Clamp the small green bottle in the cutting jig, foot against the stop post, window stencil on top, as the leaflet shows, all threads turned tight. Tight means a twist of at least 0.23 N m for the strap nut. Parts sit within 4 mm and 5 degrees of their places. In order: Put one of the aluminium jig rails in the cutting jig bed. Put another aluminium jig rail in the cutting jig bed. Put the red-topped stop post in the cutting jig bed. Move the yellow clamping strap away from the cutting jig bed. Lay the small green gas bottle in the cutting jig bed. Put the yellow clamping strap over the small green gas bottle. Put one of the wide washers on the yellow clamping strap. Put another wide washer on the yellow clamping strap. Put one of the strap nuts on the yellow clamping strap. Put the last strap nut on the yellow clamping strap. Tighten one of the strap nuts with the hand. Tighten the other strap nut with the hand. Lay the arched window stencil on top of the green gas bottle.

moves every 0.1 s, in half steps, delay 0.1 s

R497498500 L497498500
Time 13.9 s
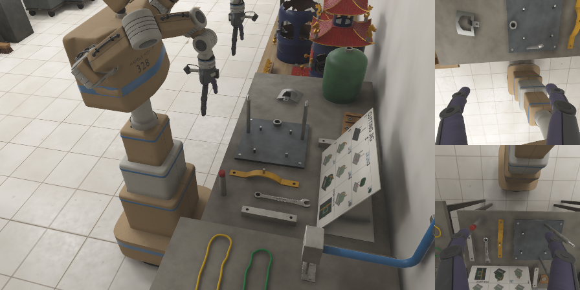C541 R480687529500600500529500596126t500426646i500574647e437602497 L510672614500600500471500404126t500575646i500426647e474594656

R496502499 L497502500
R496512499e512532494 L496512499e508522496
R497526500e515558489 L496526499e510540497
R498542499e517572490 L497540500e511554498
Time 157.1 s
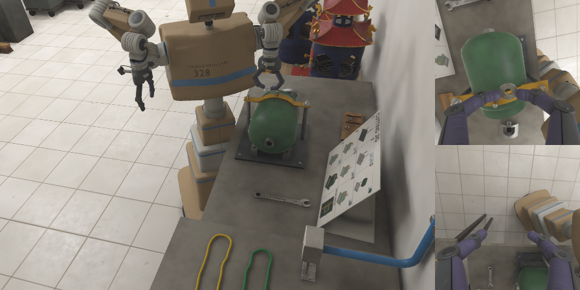C541 R421686533499600503525497597070t500456646i500543647e388617576 L536699564497600494412500547022t500521630i500482630e577620608

L419536573509576494500
L451524549507548497500
L482508519503518502500
hold
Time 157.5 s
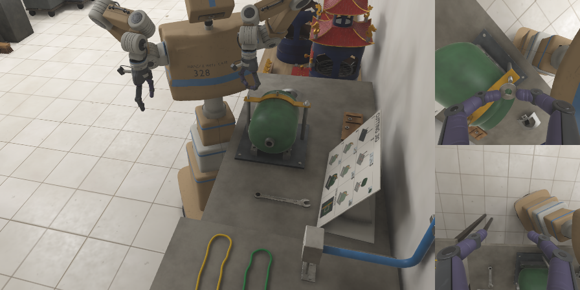C541 R421686533499600503525497597070t500456646i500543647e388617576 L520705577501600500445501583022t500521630i500482630e568619604

hold
hold
hold
L500498503
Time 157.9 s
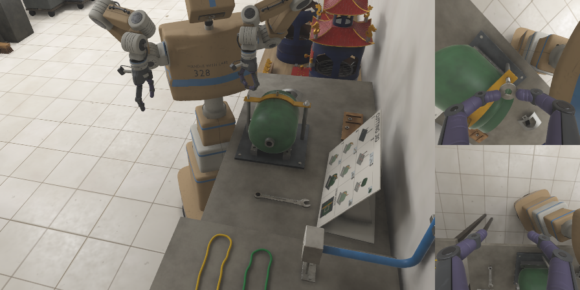C541 R421686532499600503525497597070t500456646i500543647e388617575 L520705578500600500446500584022t500521630i500482630e568619604

L502498504
hold
hold
hold
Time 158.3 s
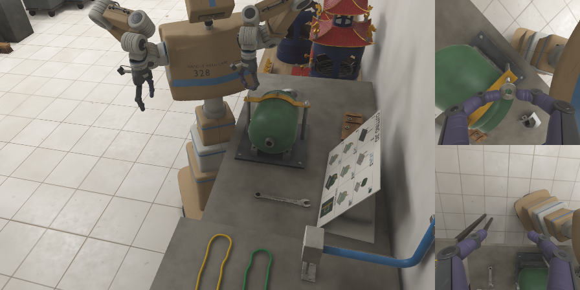C541 R421686532499600503525497597070t500456646i500543647e388617576 L520705578500600500446500584022t500521630i500482630e569620604

L503524502
L503546502
L503544502
L502528504
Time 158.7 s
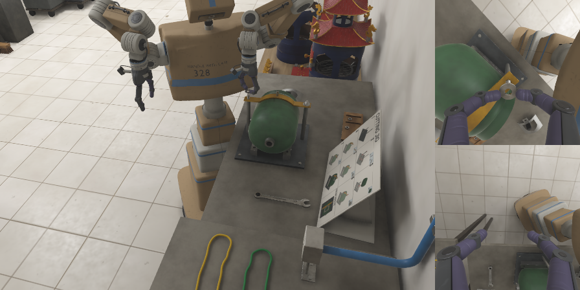C541 R421686532499600503525497597070t500456646i500543647e388617576 L520712578500600501446499584022t500521630i500482630e569622601

L502512504
L500504503
hold
L500498503
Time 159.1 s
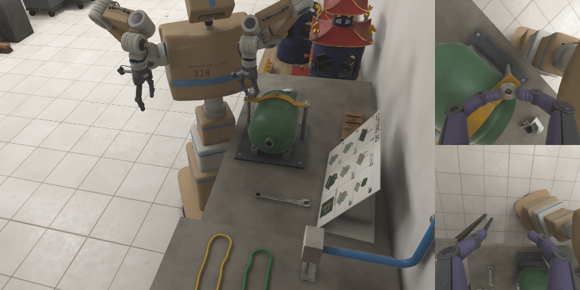C541 R421686533499600503525497597070t500456646i500543647e388617576 L520714578500600500446500584022t500521630i500482630e569623599

hold
hold
hold
L502498504
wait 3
L500500503
L500502503
L500504503
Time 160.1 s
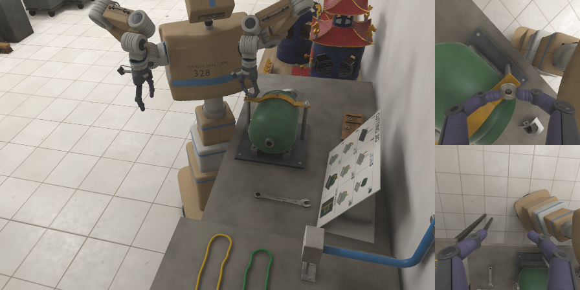C541 R421686533499600503525497597070t500456646i500543647e388617576 L520715578500600500446500584022t500521630i500482630e569624599

L500506503
hold
hold
hold
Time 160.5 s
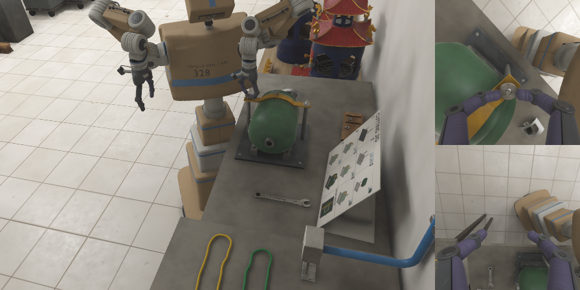C541 R421686532499600503525497597070t500456646i500543647e388617576 L520716578500600501446499584022t500521630i500482630e569624598

L502506501
L500512500
L499512502
L500510503
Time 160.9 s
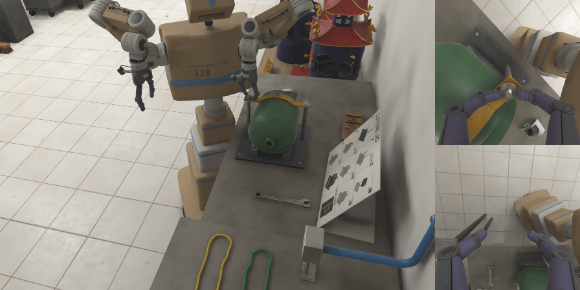C541 R421686533499600503525497597070t500456646i500543647e388617576 L520718578500600500446499584022t500521630i500483630e568625597

hold
hold
hold
Lt500498499i500503499
Lt500501500i500501500
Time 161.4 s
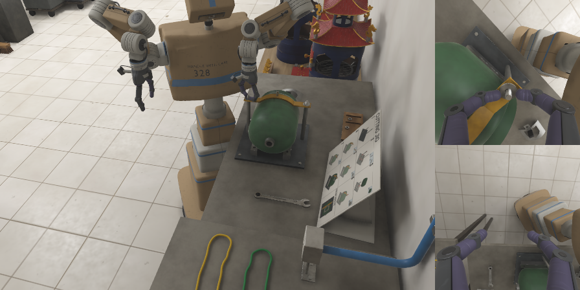C541 R421686533499600503525497597070t500456646i500543647e388617576 L520719578500600500446500584022t500521630i500482630e568626596

Lt500502500i500498500
Lt500505500i500495500
L500494503t500505500i500492500
L500488503i500493500
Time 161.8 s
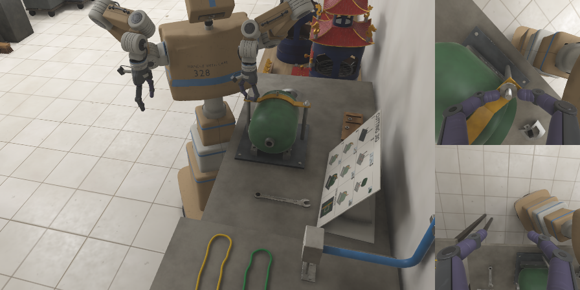C541 R421686532499600503525497597070t500456646i500543647e388617576 L520719578500600500446500584028t500524630i500480631e568626596

L500474503
L500458503
L500446503
L500442503
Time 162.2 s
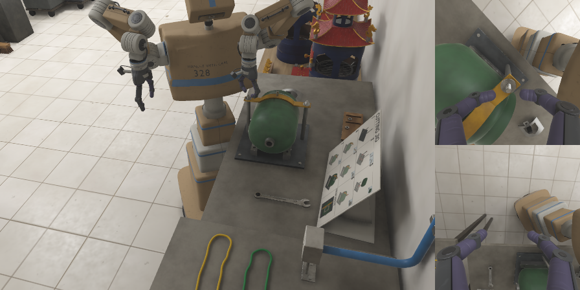C541 R421686532499600503525497597070t500456646i500543647e388617576 L520713578500600500446500584036t500527630i500474631e569624598

L500460503
hold
hold
hold
